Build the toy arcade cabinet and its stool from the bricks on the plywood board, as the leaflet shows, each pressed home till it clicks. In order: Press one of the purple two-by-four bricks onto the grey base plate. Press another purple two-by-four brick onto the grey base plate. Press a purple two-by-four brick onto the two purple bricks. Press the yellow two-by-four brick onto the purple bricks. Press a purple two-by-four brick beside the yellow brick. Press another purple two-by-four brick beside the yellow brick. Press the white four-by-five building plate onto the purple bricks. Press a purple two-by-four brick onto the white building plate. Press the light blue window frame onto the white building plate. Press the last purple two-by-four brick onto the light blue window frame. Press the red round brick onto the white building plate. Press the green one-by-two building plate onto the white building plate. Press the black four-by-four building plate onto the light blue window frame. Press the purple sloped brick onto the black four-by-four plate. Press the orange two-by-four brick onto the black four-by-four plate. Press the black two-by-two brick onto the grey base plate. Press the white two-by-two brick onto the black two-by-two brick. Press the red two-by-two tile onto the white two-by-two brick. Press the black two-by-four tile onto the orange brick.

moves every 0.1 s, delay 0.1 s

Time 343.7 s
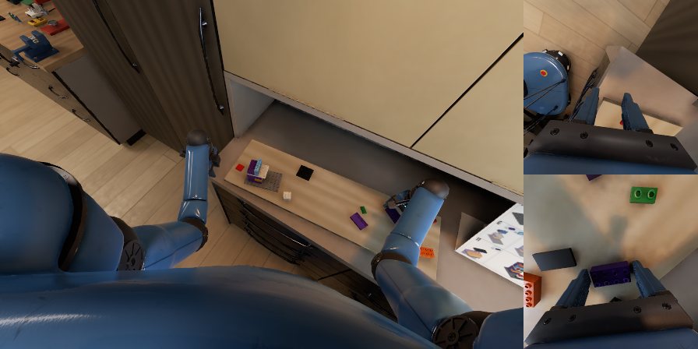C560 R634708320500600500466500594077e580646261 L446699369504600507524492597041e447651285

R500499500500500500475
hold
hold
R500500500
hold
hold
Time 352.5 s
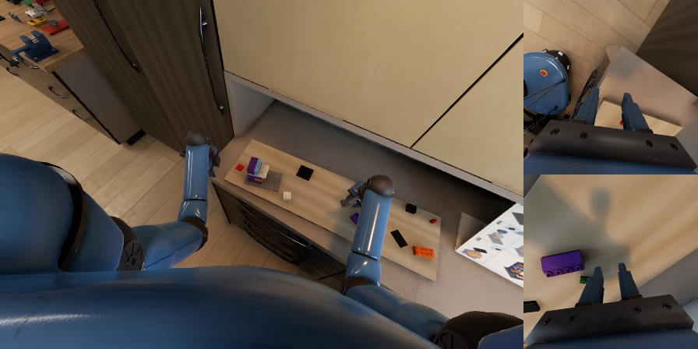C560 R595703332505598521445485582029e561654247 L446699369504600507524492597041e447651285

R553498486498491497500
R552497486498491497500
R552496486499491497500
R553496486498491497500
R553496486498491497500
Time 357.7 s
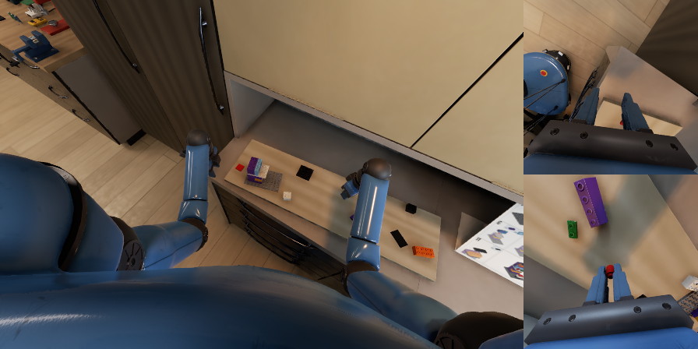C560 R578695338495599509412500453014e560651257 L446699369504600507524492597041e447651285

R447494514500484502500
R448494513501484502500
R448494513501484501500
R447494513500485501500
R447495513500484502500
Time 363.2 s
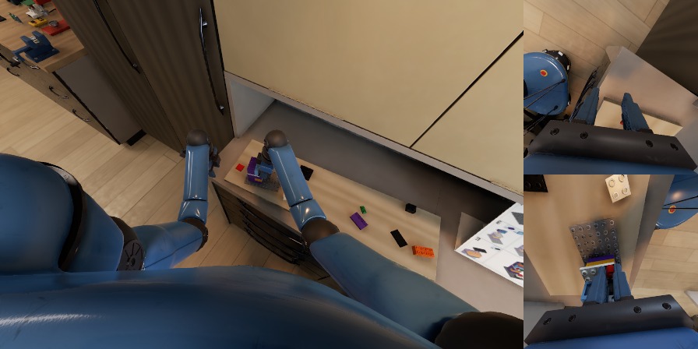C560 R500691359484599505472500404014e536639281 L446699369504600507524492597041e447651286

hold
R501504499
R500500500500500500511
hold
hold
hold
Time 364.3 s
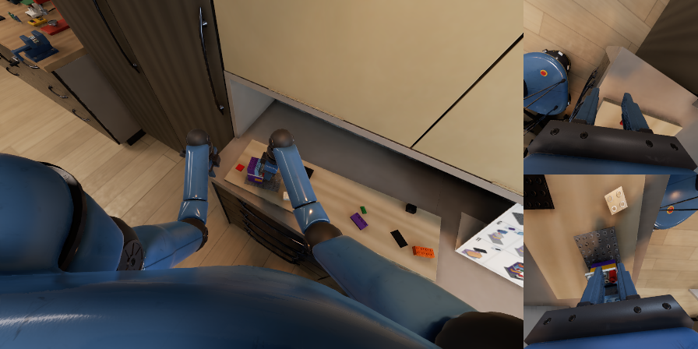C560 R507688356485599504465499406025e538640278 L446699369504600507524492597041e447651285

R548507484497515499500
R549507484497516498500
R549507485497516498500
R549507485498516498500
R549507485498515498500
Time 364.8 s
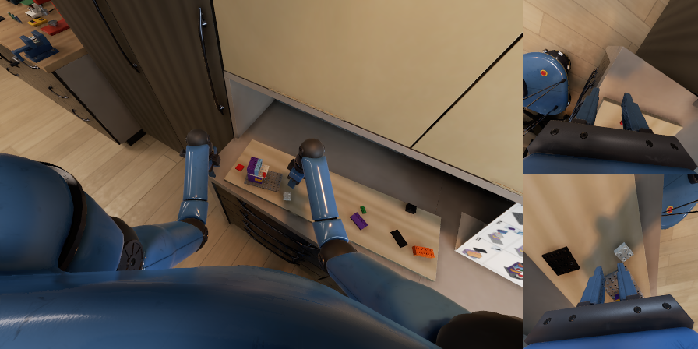C560 R536692347489599503437496423025e550648267 L446699369504600507524492597041e447651285

R549506485497515498500
R549506485498516498500
R548507485498516498500
R548507485498516498500
R549506485498516497500
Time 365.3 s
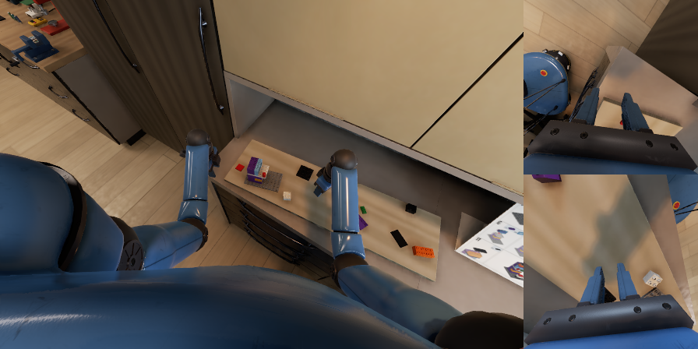C560 R560696340492600502418495443025e556650261 L446699369504600507524492597041e447651285

R549506485498515497500
R549507485498515498500
R548507485499516498500
R548506485499516497500
R546506486499515497500
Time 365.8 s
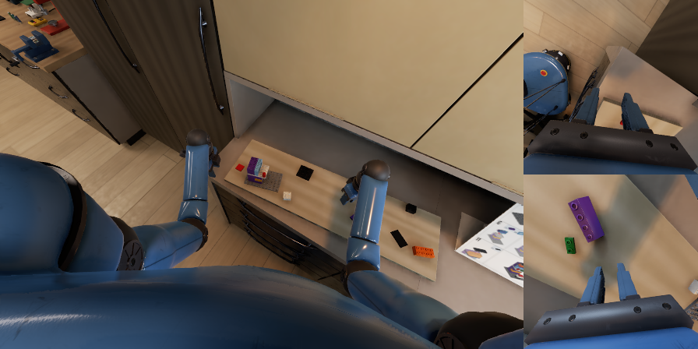C560 R587699331496600501405497470025e562651256 L446699369504600507524492597041e447651285

R542505487499514498500
R533504490499511498500
R522502493499507498500
R511501496500503499500
R503500499
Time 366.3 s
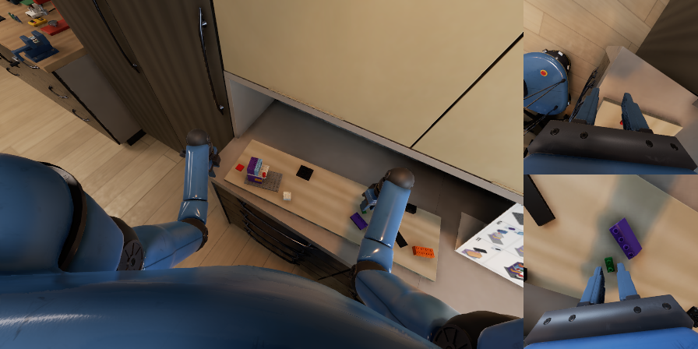C560 R605702326500600500401500490025e567651256 L446699369504600507524492597041e447651285

hold
hold
hold
R499508501500499500500
R499516501500498500500
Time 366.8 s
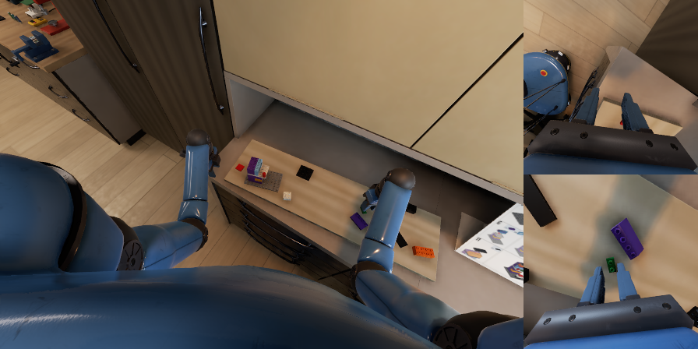C560 R605703326500600500401500489025e567651256 L446699369504600507524492597041e447651285

R499516501
R499511500
R499505500
hold
R500500500
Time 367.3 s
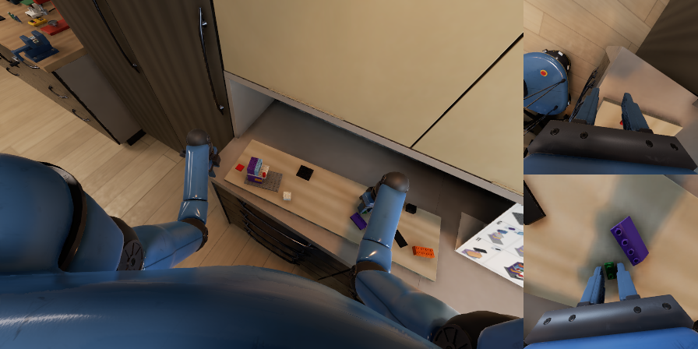C560 R605708326500600500401500488025e567651256 L446699369504600507524492597041e447651285

R500500500500500500475
hold
hold
hold
hold
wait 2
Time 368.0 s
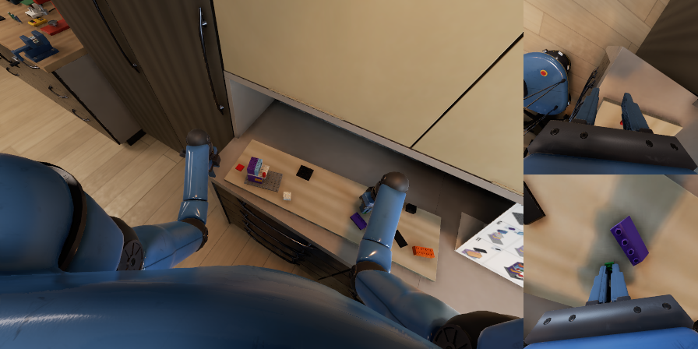C560 R605708326500600500401500488008e567651256 L446699369504600507524492597041e447651285

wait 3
R492491503
R482483507500502500500
R469485512500504500500
R458490517500505500500
R453491519500505500500
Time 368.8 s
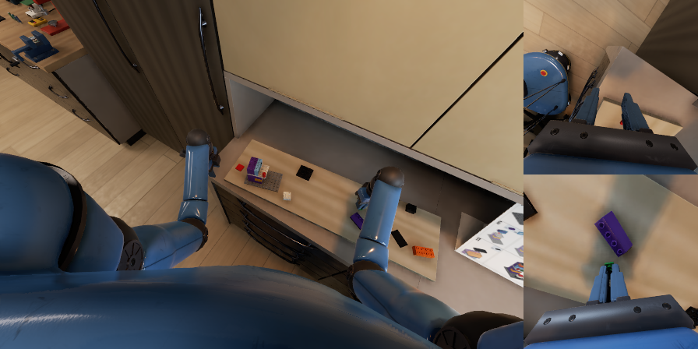C560 R595703330500600500400500492008e563651257 L446699369504600507524492597041e447651285

R453491519500505500500
R453492519500506501500
R453492520500506501500
R453492519500505501500
R453492519500505501500
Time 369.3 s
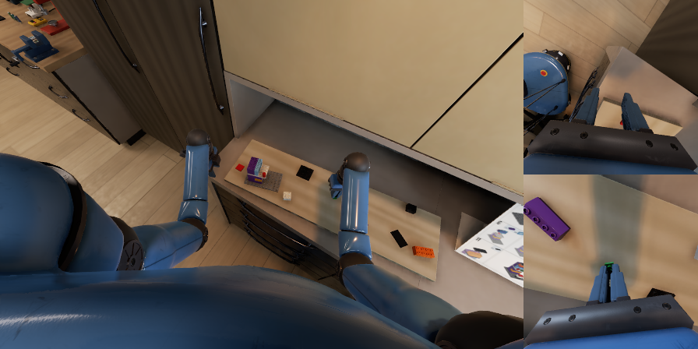C560 R571699340500600500400500502008e558650262 L446699369504600507524492597041e447651285

R453491519500505500500
R453491519500505500500
R454491519501506501500
R454491519501506501500
R453492519500505500500
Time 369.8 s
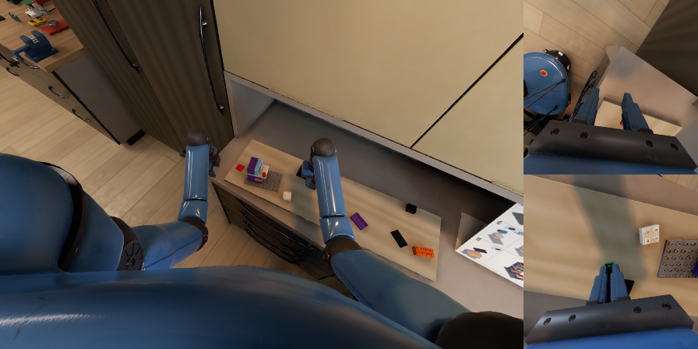C560 R543694352500600500401500513008e549644274 L446699369504600507524492597041e447651285

R453492519500505500500
R453491519500505501500
R454491519500505501500
R456492518501505500500
R459492517501505500500
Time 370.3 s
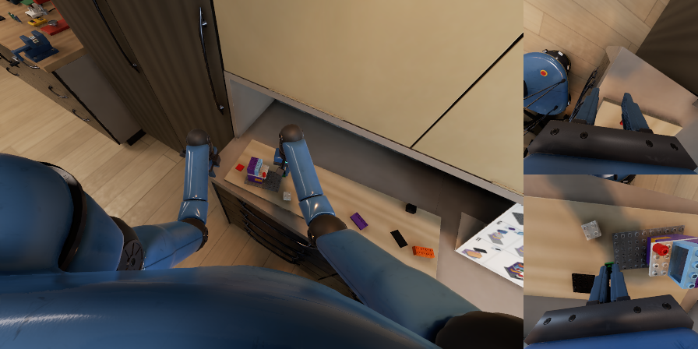C560 R517690362500600499403500523008e537634286 L446699369504600507524492597041e447651285

R469494513500504501500
R479495508500502501500
R489498504
hold
R501499500
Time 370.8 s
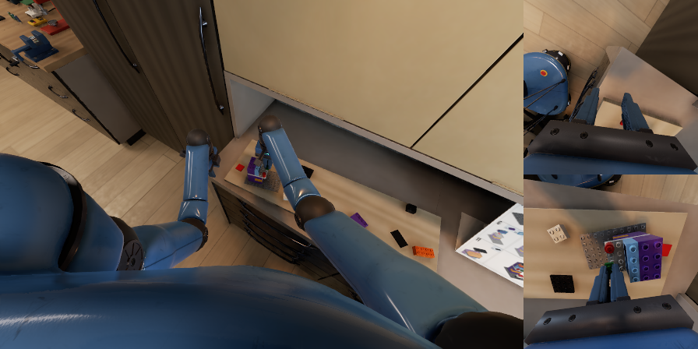C560 R505687367500600500404500527008e531628292 L446699368504600507524492597041e447651285

hold
hold
hold
R498501500500501500500
R496502501
R496502501
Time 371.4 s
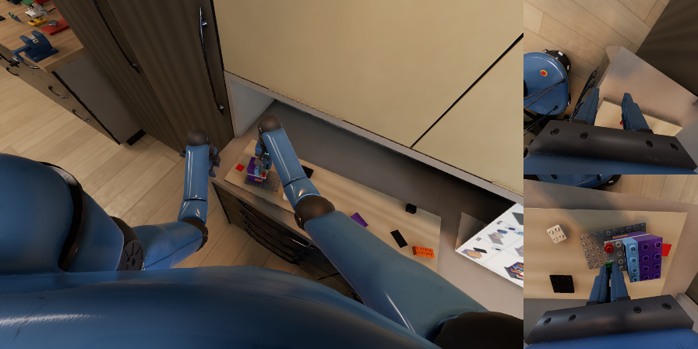C560 R504688367500600500404500528008e531627292 L446699369504600507524492597041e447651285

R498503500
R500504499
R501504499
R500504500
R500504500
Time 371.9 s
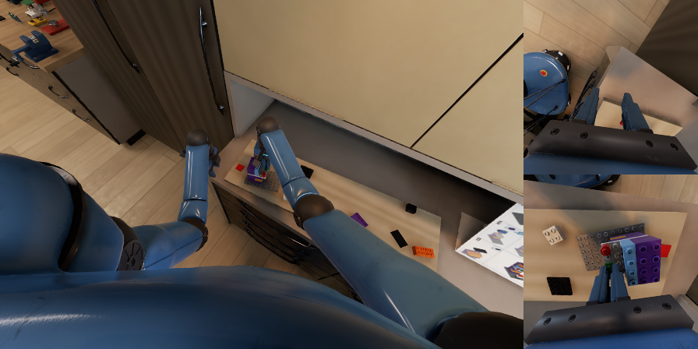C560 R504690368500600500404500528008e531627293 L446699369504600507524492597041e447651285

R500504500
R501506499
R501508498499500499500
R501510498
hold
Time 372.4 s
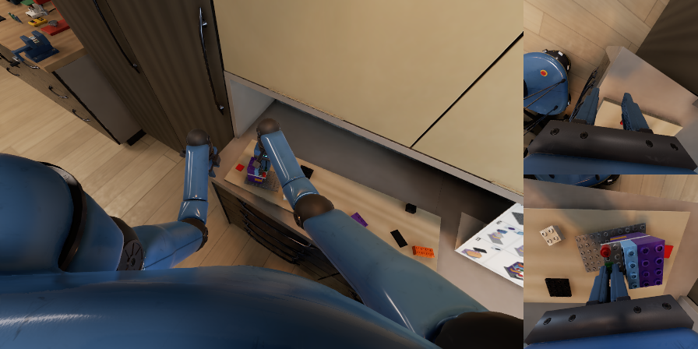C560 R504691368500600500404500528008e530627293 L446699369504600507524492597041e447651285

hold
hold
R501505499500500500500
R500500500500500500510
R500499500500500500505
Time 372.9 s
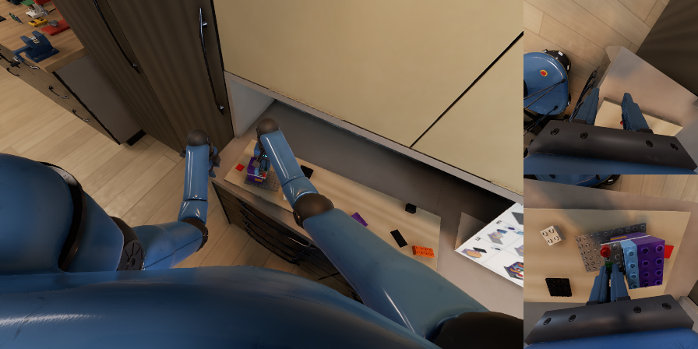C560 R504691368500600500404500528008e530626293 L446699369504600507524492597041e447651286

hold
hold
hold
hold
R502499499
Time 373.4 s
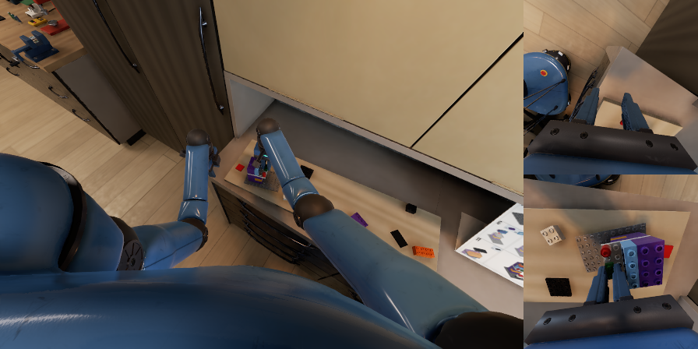C560 R504691368500600500404500528013e530627293 L446699369504600507524492597041e447651285

R510494496
R521489492500501500500
R536492486499502500500
R544499481498503500540
R537513478498504500540
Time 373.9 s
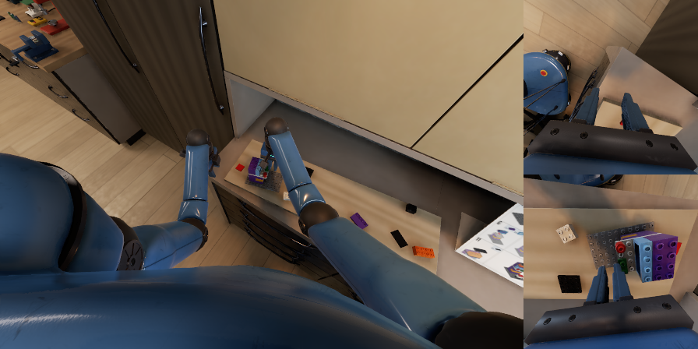C560 R515688363500600499405500530013e538635286 L446699369504600507524492597041e447651285

R526523480499506500540
R529521499500508500540
R538514520501509500540
R544512530501509499532
R543513529501508499500
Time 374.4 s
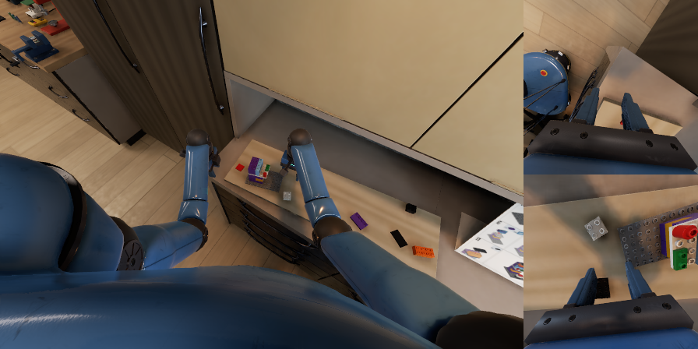C560 R535697363499600499410500543062e547636286 L446699369504600507524492597041e447651285

R536512523501506500500
R526509516501504500500
R513504508
R503500502
R500499500
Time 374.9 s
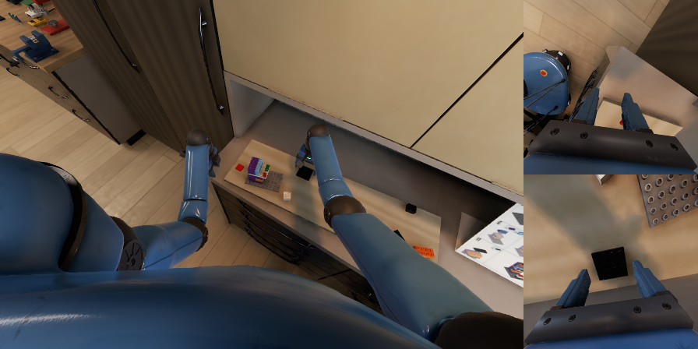C560 R548702372500600500413500550077e551630293 L446699369504600507524492597041e447651285

hold
R500501500
R500507500
R500512500500499500500
R500514500500498500500
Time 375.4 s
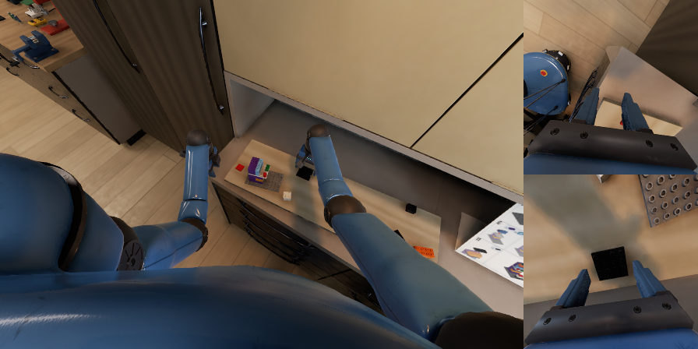C560 R549704372500600500413500550077e551629294 L446699369504600507524492597041e447651285

R500513500
R500511500
R500507500
R500503500
hold
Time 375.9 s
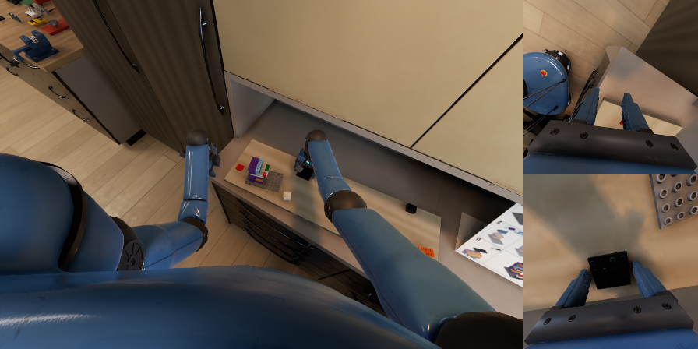C560 R549710372500600500413500548077e551627296 L446699369504600507524492597041e447651285

hold
R500500500500500500475
hold
hold
hold
hold
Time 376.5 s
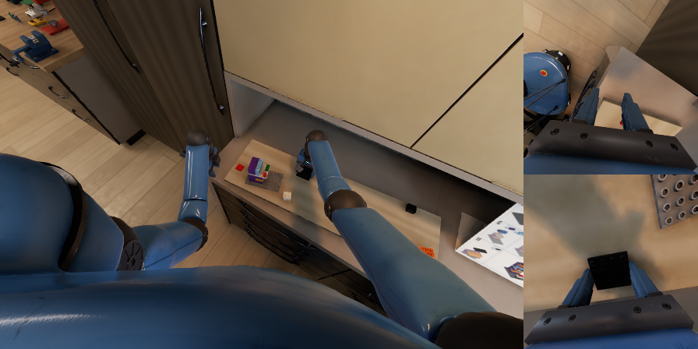C560 R549710372500600500413500548063e551627296 L446699369504600507524492597041e447651285

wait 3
R493487499500499500500
R486474498500498500500
R475467497500497500500
R464465496500496500500
R459465495500495500500
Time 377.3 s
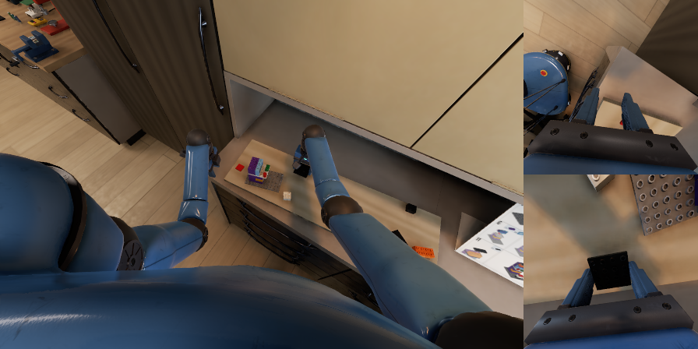C560 R540699372500600500411500545063e546631292 L446699369504600507524492597041e447651285

R459466495499495500500
R458468496499495500500
R456470496500495500500
R454474495500495500500
R452477495500495500500
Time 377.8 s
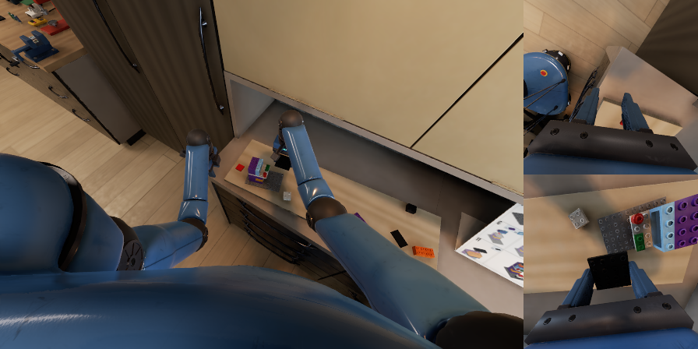C560 R517681369500600500407500537063e535629292 L446699369504600507524492597041e447651285

R450483495499495501500
R452490495499495501500
R466503496500496500500
R481514498
R492512499
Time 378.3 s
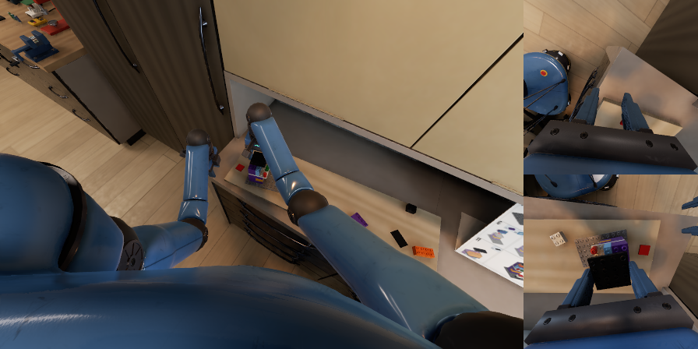C560 R495676367500600499404501529063e526624294 L446699369504600507524492597041e447651285

R499504500
hold
hold
R502500500
R504502500
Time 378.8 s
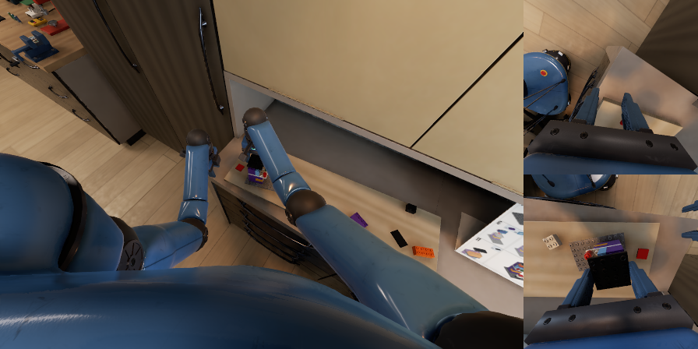C560 R493679367500600500404500529063e525623294 L446699369504600507524492597041e447651285

R503503500
R501503500
R500503500
R500503500
R500503500
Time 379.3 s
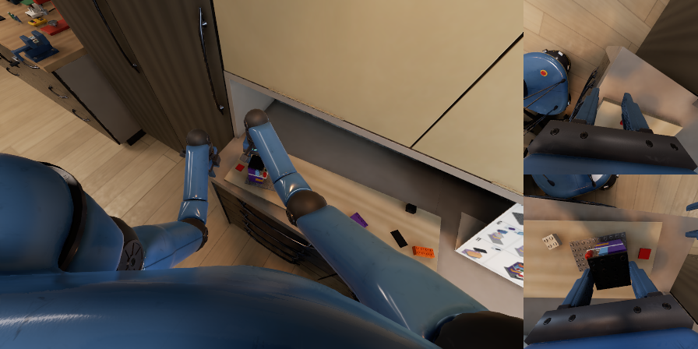C560 R494681367500600500404500529063e525624294 L446699369504600507524492597041e447651285

R500505499
R501507499500501500500
R502512498 L500500500
R503520496499500498500
R504528495498500498500
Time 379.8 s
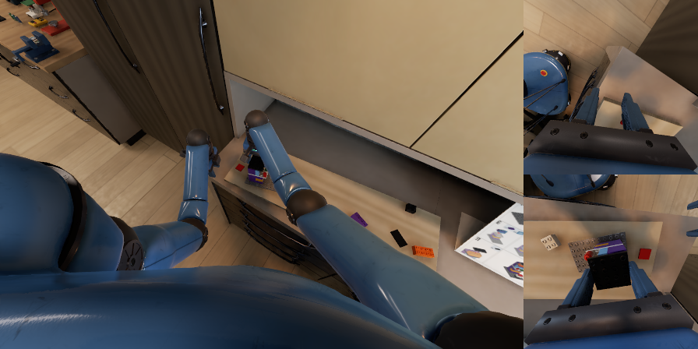C560 R494682368500600500404500529063e525623295 L446699369504600507524492597041e447651286

R504529494497500498500
hold
hold
hold
hold
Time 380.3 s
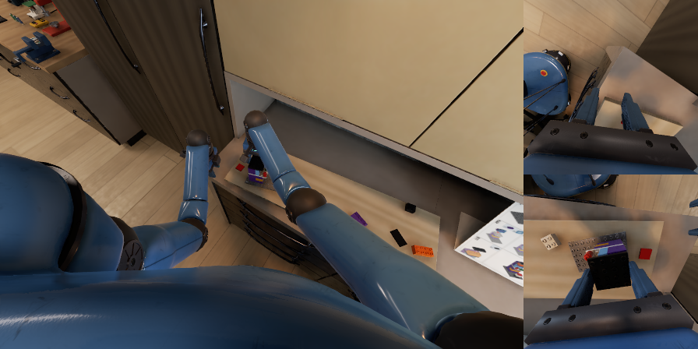C560 R494682369501600500404501529063e525622296 L446699369504600508524492597041e447651287

R503515496498500500500
R502504498499500501500
R502502499
R502502500
R501502500
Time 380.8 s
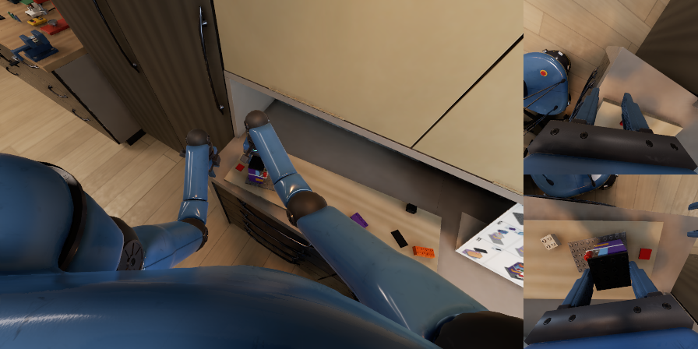C560 R494682367500600499404500529063e526624293 L446699368504600507524492597041e447651285

R500502500
R499502500
R498502499500500500500
hold
R499502498
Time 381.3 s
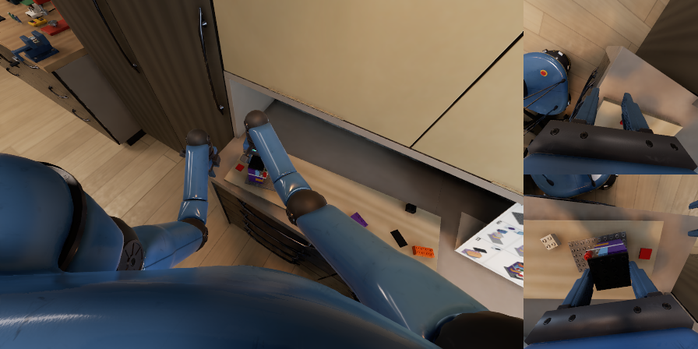C560 R494682367500600500404500529063e525623294 L446699369504600507524492597041e447651285

R500501497
hold
R501501498
R502502499
R502505499
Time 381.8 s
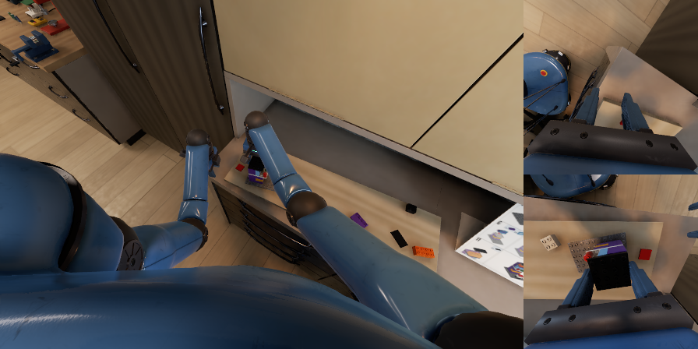C560 R494682366500600500404500529063e526624293 L446699369504600507524492597041e447651285

R502510499499500499500
R503517497498500498500
R504524496497500498500
R505526495
hold
